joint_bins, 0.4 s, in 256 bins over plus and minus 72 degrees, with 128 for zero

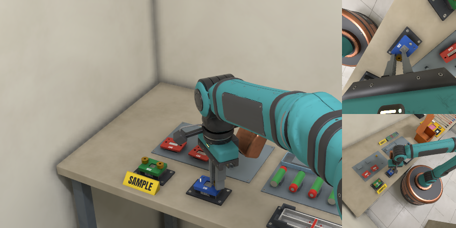R joints -3 -7 117 0 69 86, 565 32 43, 0 1 -100, 99 13 0, 17. Camera -350 348 806, 83 -20 -51, -25 -97 -4

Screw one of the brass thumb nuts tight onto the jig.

128 128 128 128 128 211 20
